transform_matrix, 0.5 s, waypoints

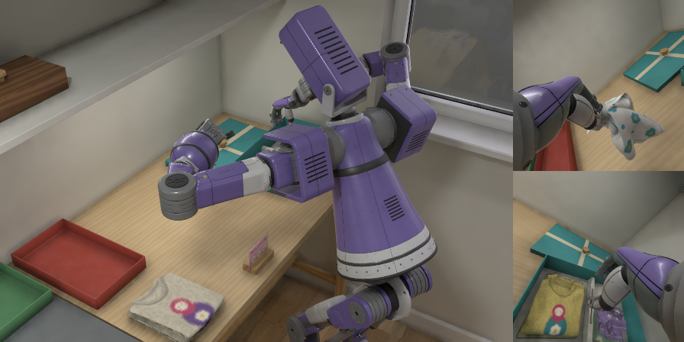R 518 -125 198, 5 1 -100, 99 13 5, 44, tips 15 18 124, 21 76 125, 4 77 125, -12 77 122. L 450 291 223, 14 2 -99, -98 -12 -14, 0, tips 15 -36 125, 22 -51 126, 4 -51 125, -13 -47 122. Base. Camera -984 1059 1281, 68 -48 -55, -58 -81 0
right matrix: -0.130 0.990 0.053 0.518 0.991 0.130 0.005 -0.125 -0.002 0.053 -0.999 0.198; gripper: 0.044; thumb: 0.015 0.018 0.124; index: 0.021 0.076 0.125; middle: 0.004 0.077 0.125; ring: -0.012 0.077 0.122
left matrix: 0.126 -0.983 0.136 0.450 -0.992 -0.124 0.018 0.291 0.000 -0.137 -0.991 0.223; gripper: 0.000; thumb: 0.015 -0.036 0.125; index: 0.022 -0.051 0.126; middle: 0.004 -0.051 0.125; ring: -0.013 -0.047 0.122
base: 0.000 0.000 0.000

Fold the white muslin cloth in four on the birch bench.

right matrix: -0.136 0.989 0.053 0.518 0.991 0.136 0.007 -0.125 -0.001 0.053 -0.999 0.198; thumb: 0.015 0.017 0.124
left matrix: 0.045 -0.989 0.140 0.473 -0.999 -0.045 0.003 0.250 0.003 -0.140 -0.990 0.222; thumb: 0.019 -0.072 0.107; index: 0.018 -0.030 0.116; middle: 0.005 -0.041 0.120
base: 0.000 0.001 0.079
